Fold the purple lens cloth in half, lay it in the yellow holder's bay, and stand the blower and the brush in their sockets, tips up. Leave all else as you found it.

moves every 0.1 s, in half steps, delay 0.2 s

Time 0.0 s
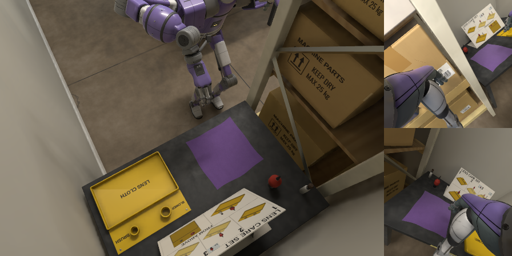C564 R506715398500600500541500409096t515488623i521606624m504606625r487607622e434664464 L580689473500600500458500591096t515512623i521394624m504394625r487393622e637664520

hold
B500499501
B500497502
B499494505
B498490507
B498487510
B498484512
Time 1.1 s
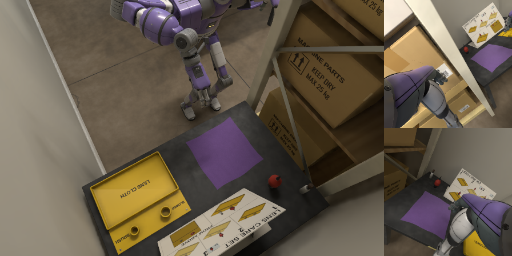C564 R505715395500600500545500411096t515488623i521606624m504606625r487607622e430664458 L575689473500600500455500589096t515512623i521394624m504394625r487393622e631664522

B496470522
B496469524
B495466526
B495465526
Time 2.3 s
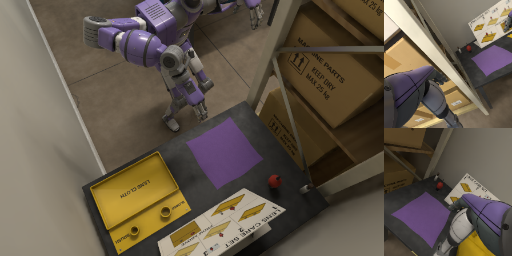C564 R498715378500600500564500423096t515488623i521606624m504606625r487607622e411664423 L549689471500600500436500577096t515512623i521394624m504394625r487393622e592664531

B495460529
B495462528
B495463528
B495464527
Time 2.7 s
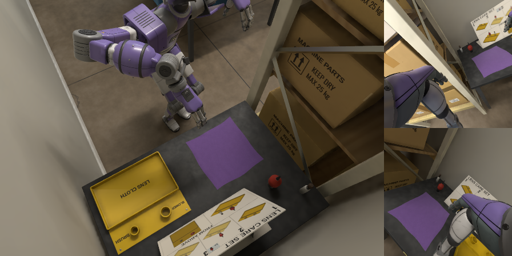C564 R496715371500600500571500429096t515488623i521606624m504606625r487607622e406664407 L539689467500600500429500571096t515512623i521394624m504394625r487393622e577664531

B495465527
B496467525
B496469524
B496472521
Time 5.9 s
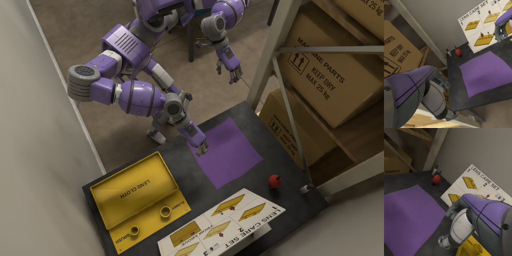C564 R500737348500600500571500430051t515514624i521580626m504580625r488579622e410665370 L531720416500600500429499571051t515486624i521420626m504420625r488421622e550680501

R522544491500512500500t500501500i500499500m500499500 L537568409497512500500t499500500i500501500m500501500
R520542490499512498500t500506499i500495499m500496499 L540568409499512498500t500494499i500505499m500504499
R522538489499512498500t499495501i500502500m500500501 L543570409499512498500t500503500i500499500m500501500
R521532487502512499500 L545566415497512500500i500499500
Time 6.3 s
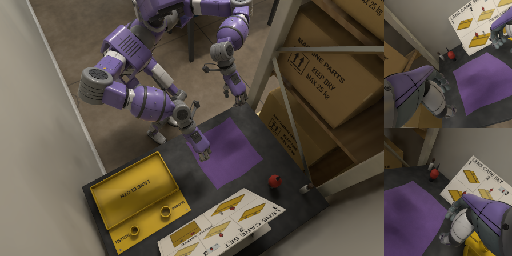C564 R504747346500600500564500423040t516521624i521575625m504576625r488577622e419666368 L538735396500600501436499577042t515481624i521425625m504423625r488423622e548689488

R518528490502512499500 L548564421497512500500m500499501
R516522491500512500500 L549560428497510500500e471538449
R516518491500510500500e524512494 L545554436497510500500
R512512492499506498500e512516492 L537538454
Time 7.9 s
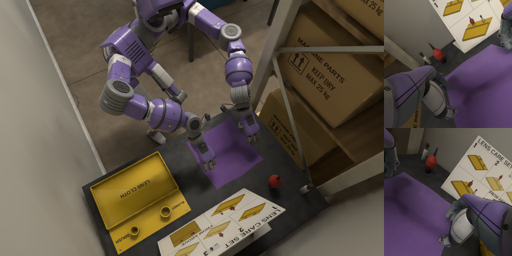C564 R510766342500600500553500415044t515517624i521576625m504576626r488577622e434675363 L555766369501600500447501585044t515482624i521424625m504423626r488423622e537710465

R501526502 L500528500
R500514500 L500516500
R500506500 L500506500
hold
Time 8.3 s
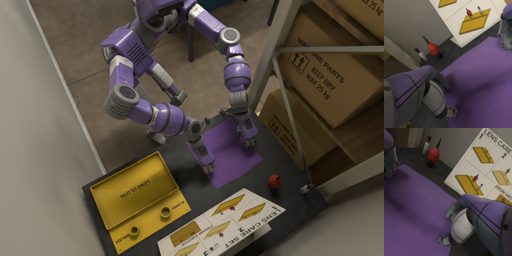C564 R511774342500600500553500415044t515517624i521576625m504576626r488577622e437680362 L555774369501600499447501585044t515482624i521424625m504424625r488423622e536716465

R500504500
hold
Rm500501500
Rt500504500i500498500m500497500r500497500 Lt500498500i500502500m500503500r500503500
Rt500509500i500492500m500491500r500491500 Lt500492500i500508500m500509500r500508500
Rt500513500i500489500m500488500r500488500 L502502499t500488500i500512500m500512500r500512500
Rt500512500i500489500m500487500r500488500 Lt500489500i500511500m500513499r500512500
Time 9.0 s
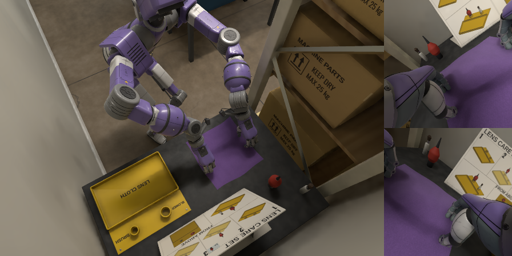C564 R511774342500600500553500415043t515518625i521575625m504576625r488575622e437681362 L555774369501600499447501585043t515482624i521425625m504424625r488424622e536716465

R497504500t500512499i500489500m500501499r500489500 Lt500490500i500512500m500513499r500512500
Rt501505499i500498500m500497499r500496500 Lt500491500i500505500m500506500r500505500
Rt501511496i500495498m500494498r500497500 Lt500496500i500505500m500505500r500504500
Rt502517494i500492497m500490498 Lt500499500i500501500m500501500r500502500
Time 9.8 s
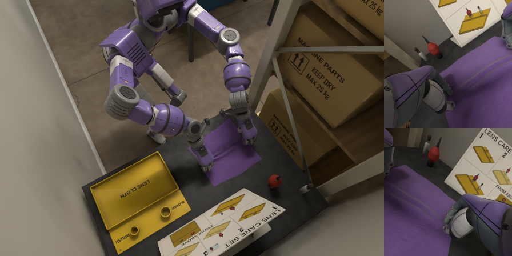C564 R510774342500600500553500415000t516543620i521558624m504560623r488560622e437681362 L555774369501600499447501585011t515468624i521443625m504441625r488444622e536716465

Rt500506498r500498500 Lt501492497r500502500
Rt501507498i500494498m500497500r500498500 Lt501494498i500505499
Rt501508498 Lt501496499i500504499
Ri500493498r500498500 Lt501497499i500504499r500501500
Rt501508497m500497499 Lt501500501i500502500m500500501r500502500
Rm500496499r500498500
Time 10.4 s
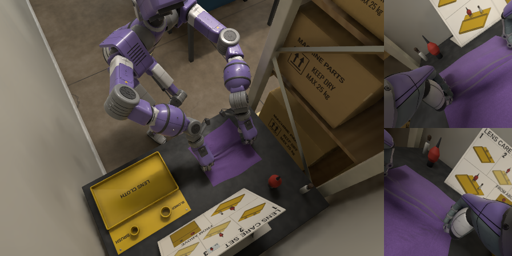C564 R511774342500600500553500415000t516544621i521557624m504558624r488556622e437681362 L555774369501600499447501585000t515457621i521448624m504446623r488448622e535716465

Rt500507498 Lt501495499i500504499m500501501
R499500498t500506498 L502498499t501493498i500505498m500502500r500501500
Li500506498r500501500
R500500500r500499500 L502498499t501493497m500502499r500502500
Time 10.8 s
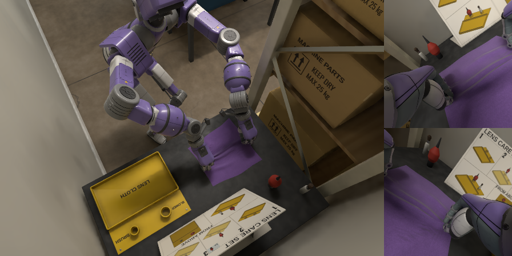C564 R511774342500600500553500415000t516544622i521557624m504557625r488554622e437681362 L555774369501600499447501585000t515458623i521448625m504447624r488450622e536716465

Rt500505498i499494498
R500500500 L500498500
R500498500 L500498500
R500494500 L500494500i499506498m500501500
R500486500 L500486500
R500478500 L500476500t500502502i500503500m500502501r500501500
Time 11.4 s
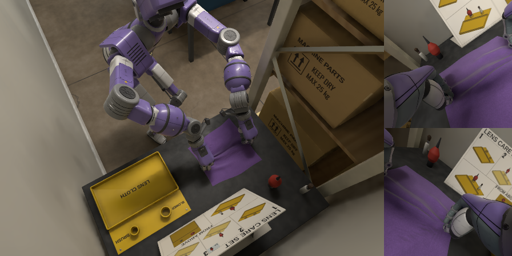C564 R510774342500600500553500415000t516543622i520557625m504557625r488553622e437680362 L555774369501600499447501585000t515457622i521448625m504448624r488452622e536716465

R500466500 L500466500i500501500m500501501r500497500e504476499
R500460500 L500460500t501500502m500501501
R500464500 L500464500t501499501m500499501
R500476500 L498478501t501495499i499504499m500501500
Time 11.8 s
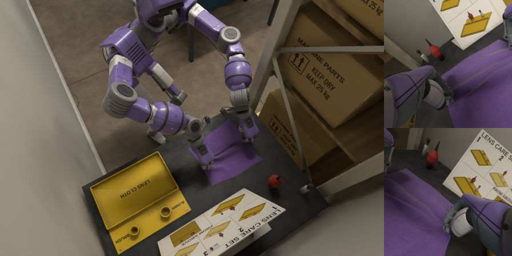C564 R510769342500600500553500415000t516543622i520557624m504556624r488553622e435678363 L555769369501600499447501585000t514460624i521449625m504449625r488452622e536713465

L500488500t501490496i499508497m500503498
R500496500 Lt501491496i499507497
Lt501497499i500504499m500501500
R500500500 Lt501498499i500503499
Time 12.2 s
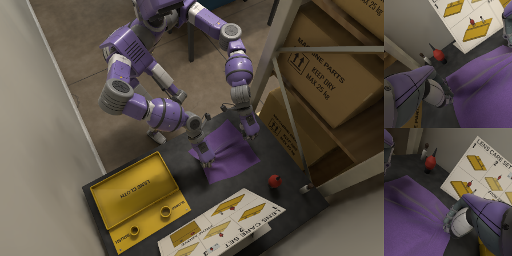C564 R510764342500600500553500415000t516543622i520557624m504556624r488553622e433675364 L555764369501600499447501585000t514458624i521449626m504450625r488449622e537710465

R500502500 Lt501505501i500496501m500493502r499493501
R500504500 L497504500t501517501i501484501m500482501r499482501
R500508500 L496506498t501524501i500474500m500473500r500478500
R500512500 L496508498t500523500i500479500m500478500r501478499
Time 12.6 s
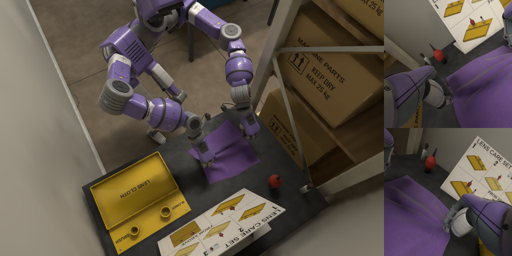C564 R510764342500600500553500415000t516543622i520557624m504556624r488553622e433675364 L555763369501600499447501585000t514459624i521449626m504449626r487448622e537710465

R500512500 L494508500i499485499m500486499
R500512500 L493508498
R500512500 L493508498
R500514500 L493510498
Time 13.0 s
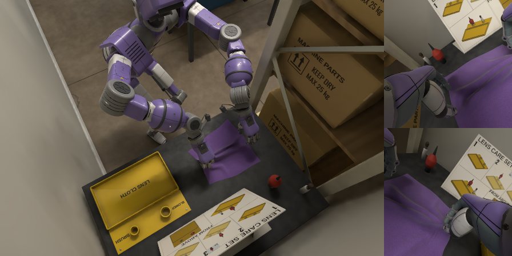C564 R510766342500600500553500415000t516543622i520557624m504556624r488553622e434676363 L554765369501600499447501585046t515484625i521424626m504422626r488423622e537711465

R500514500 L493510498
R500512500 L493510498
R500510500499500498500 L493512498501500502500
R500510500 L496516498
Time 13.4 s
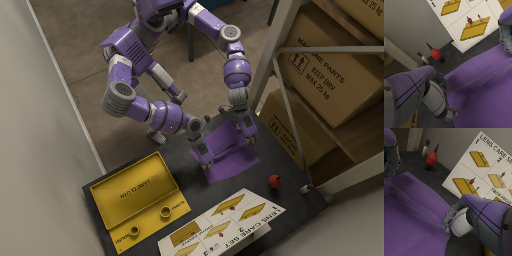C564 R510769342500600500553500415000t516543622i520557624m504556624r488553622e435678363 L553767368501600499447501585051t515486624i521421626m504420625r488420622e536712465

R500510500 L497522500
L500526500
L500524500
R500500500 L500520500
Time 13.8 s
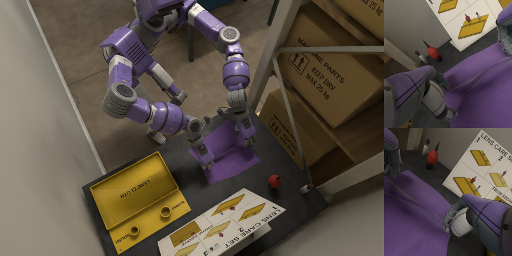C564 R510771342500600500553500415000t516543622i520557624m504556624r488553622e435679362 L552770368500600500447500585051t515486624i521421626m504420625r488420622e535714464

L500512500
L500506500
hold
hold
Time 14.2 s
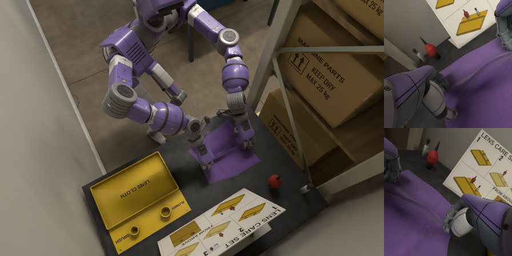C564 R510771342500600500553499415000t516543622i520557624m504556624r488553622e435679362 L552774368500600500447500585050t515486624i521421626m504421625r488420622e535716464

hold
Lt500494500i500505500m500504500r500505500
Lt500489500i500510500m500510500r500510500
L500504500t500487500i500512500m500512500r500512500
Lt500488500i500513500m500512500r500512500
Lt500489500i500506500m500512500r500512500
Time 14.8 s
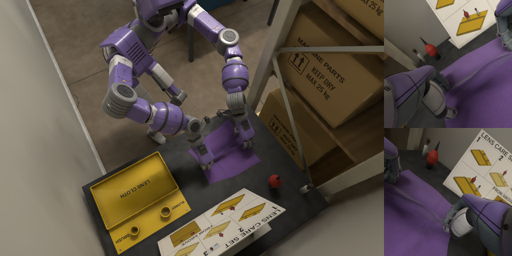C564 R510771342500600500553499415000t516543622i520557624m504556624r488553622e435679362 L552774368500600500447501585044t515483625i521423626m504423625r488425622e535716464

Lt500494500i500505499m500505500r500505500
Lt501493498i500510498m500502499r500504500
Lt502486495i500516496m501503498r500503500
L498506501t502482494i500517496m501505498
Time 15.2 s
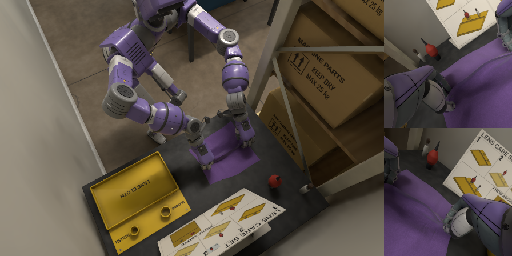C564 R510771342500600500553499415000t516543622i520557624m504556624r488553622e435679362 L552774368500600499447501585022t515470625i521429626m504438625r488439622e535716464

hold
hold
Lm500503500r500502500
Lt500494498i499506499
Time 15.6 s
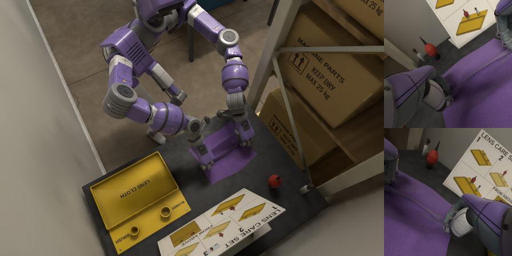C564 R510771342500600500553499415000t516543622i520557624m504556624r488553622e435679362 L552774368500600500447500585000t517457621i521443624m505440624r488442622e535716464

Lm500504499
Lt500493497i500507498r500502500
Lt500492497i500507498m500505499
Lm500504499
Lt500494498r500501500
L498500501r500501500
Lt500494498i500506498
L501498502m500503499
Lt500495498r500501500
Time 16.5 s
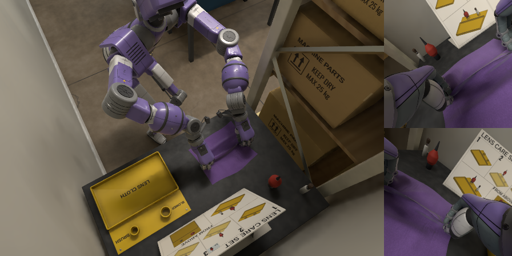C564 R510771342500600500553499415000t516543622i520557624m504556624r488553622e435679362 L551774368500600500447500585000t517458622i521443625m504442624r488445622e535716464

hold
L500500500
Li499505498
L500498500
R500498500 L500494500t499495499
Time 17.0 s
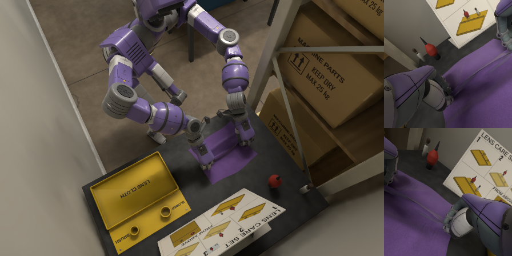C564 R510771342500600500553499415000t516543622i520557624m504556624r488553622e435679362 L552774368500600500447500585000t517458622i521443625m504443624r488446622e535716464

R500494500 L501486502
R500488500 L504476502
R500478500 L505464503
R500472500 L507460505i500506498
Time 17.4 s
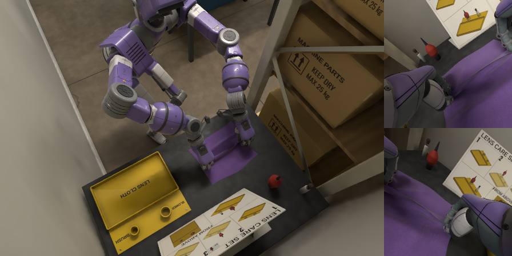C564 R510770342501600500553499415000t516543622i520557624m504556624r488553622e435679362 L552773368500600500447500585000t517458622i521443625m504442625r488446622e535715464

R500472500 L507466505e507476505
R498478501 L505476503
R499486498 L504486502r500501500
Lm500503499
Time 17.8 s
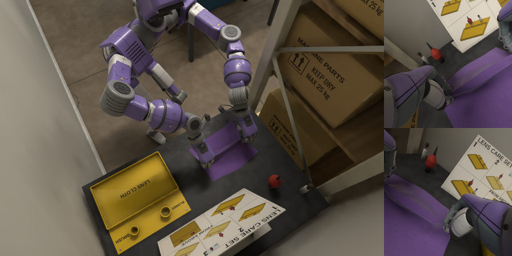C564 R511765342501600500553499415000t516543622i520557624m504556624r488553622e434676363 L553765369500600500447500585000t517458622i521443625m504442625r488446622e536711465

hold
hold
R500490500 L500490500
R500476500 L500476500
R500454500 L501454502
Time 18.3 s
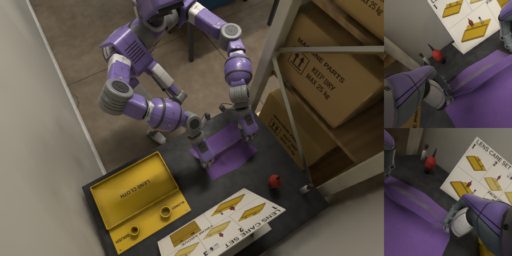C564 R510764342500600500553499415000t516543622i520557624m504556624r488553622e433675363 L553764369500600500447500585000t517458622i521443625m504443625r488447622e537710465

R500438500 L501438502
R502428499 L503428497
R503424495 L505424496
R508428488 L509426489
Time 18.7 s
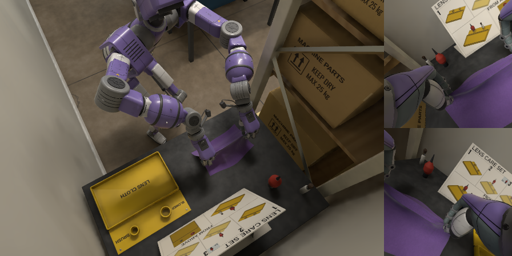C564 R511755342501600500553499415000t516543622i520557624m504556624r488553622e430671365 L553755369500600500447500585000t517458622i521443625m504443625r488447622e537706466

R514436482 L512436484
R514452482 L514454482
R512468487 L512470487
R506484492 L506486492
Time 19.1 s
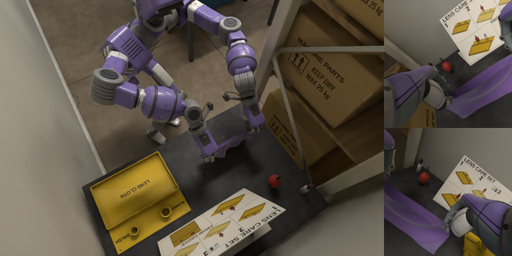C564 R512740340501600500553500415000t516543622i520557624m504556624r488553622e428666368 L555740367500600500447500585000t517458622i521443625m504443625r488447622e534699462

hold
hold
hold
hold
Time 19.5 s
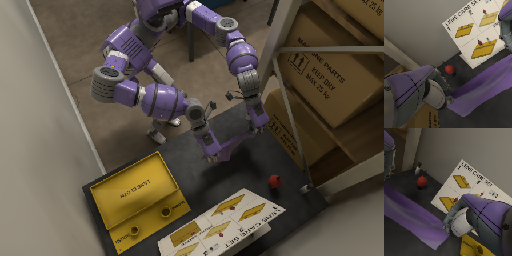C564 R514736338500600500553500415000t516543622i520557624m504556624r488553622e429665368 L556736365500600500447500585000t517458622i521443625m504443625r488447622e531697459

hold
B501501495
B502502487
B504504476
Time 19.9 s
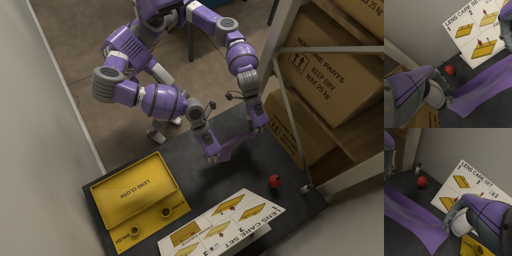C564 R514736338500600500553500415000t516543622i520557624m504556624r488553622e429665368 L556736365500600500447500585000t517458622i521443625m504443625r488447622e531697460

B507506465
B509508456
B510509446
B511510440
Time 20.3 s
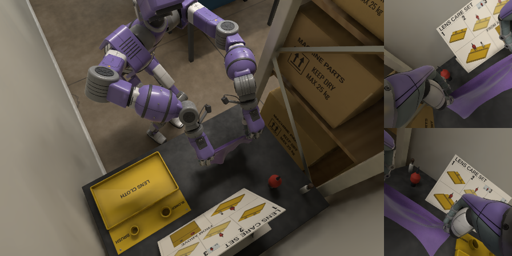C564 R506736334501600500547499412000t516543622i520557624m504556624r488553622e423665369 L550736358500600500453500588000t517458622i521443625m504443625r488447622e531697454

B513511432
B514512427
B515513422
B516513419
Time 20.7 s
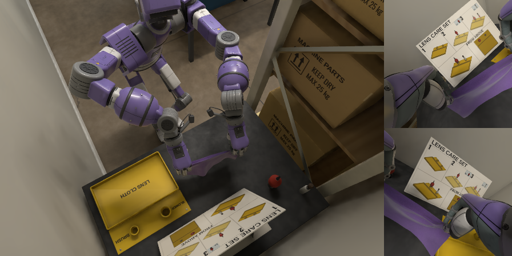C564 R485736324501600500531499405000t516543622i520557624m504556624r488553622e409665373 L533736340500600500469500595000t517458622i521443625m504443625r488447622e530697438

B516513418
B516514417
B515514419
L501498502 B515513421
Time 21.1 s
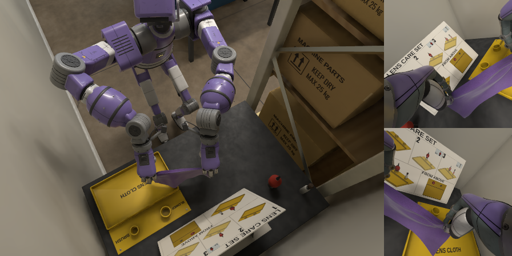C564 R454736317500600500508499400000t516543622i520557624m504556624r488553622e392665383 L504736322500600500492500600000t517458622i521443625m504443625r488447622e525697417

B514512427
B513511431
B512510439
B510509448
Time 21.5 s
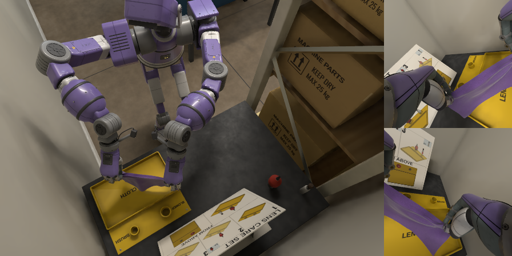C564 R423736317500600499485499401000t516543622i520556624m504556624r488553622e378665396 L473736311500600500515500599000t517458622i521443625m504443625r488447622e515697399

B508507456
B507506465
B505504474
B503502485
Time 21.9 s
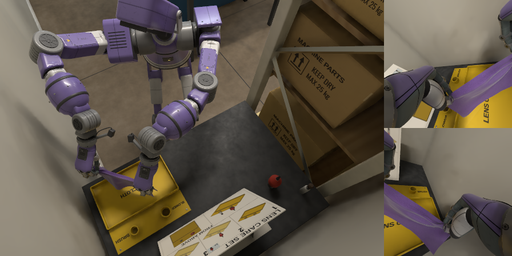C564 R402736322500600499469500405000t516543622i520556624m504556624r488553622e369665407 L450736307500600500531500595000t517458622i521443625m504443625r488447622e506697387

hold
hold
hold
hold
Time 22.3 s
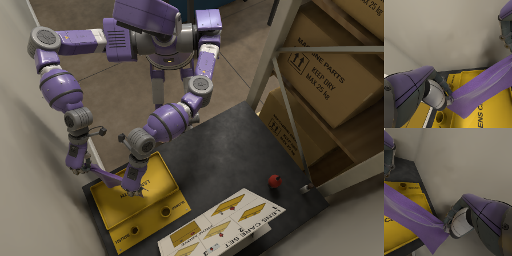C564 R395736324500600499464500407000t516543622i520556624m504556624r488553622e367665410 L442736307500600500536500593000t517458622i521443625m504443625r488447622e502697384

hold
hold
hold
hold
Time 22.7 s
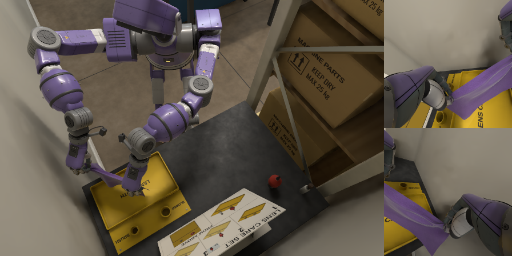C564 R395736324500600499464500407000t516543622i520556624m504556624r488553622e367665410 L442736307500600500536500593000t517458622i521443625m504443625r488447622e502697384

hold
hold
hold
hold
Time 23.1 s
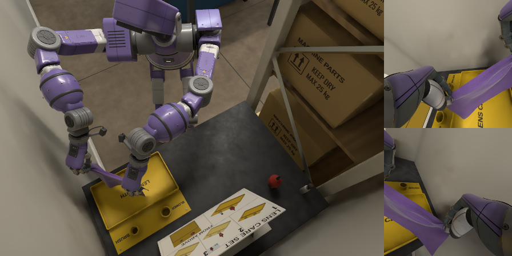C564 R395736324500600499464500407000t516543622i520556624m504556624r488553622e367665410 L442736307500600500536500593000t517458622i521443625m504443625r488447622e502697384

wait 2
R500500500
R500498494498498501500 L502498499500498500500
R503496482496492501500 L500496494496492501500
R505494463494484502500 L504492489491484502500
R510490438489474502500 L507490483489474502500
R516488422484466503500 L511490479484466503500
R524490415481460503500 L518492481481462503500
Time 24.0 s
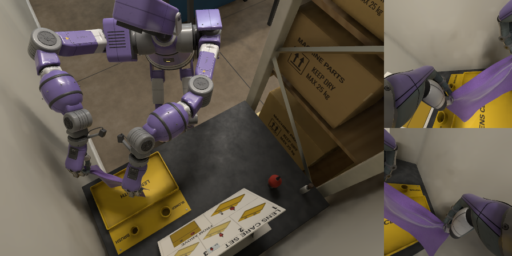C564 R395735320499600497470497405000t516543622i520556624m504556624r488553622e368666409 L443735305499600497530503595000t517458622i521443625m504443625r488447622e503696384

R534494414480458502500 L528494486480458502500
R540498422479458500500 L535498491482458500500
R543502433480460499500 L536502498483462499500t500494498
R542506445482464497500 L538506507483464499500
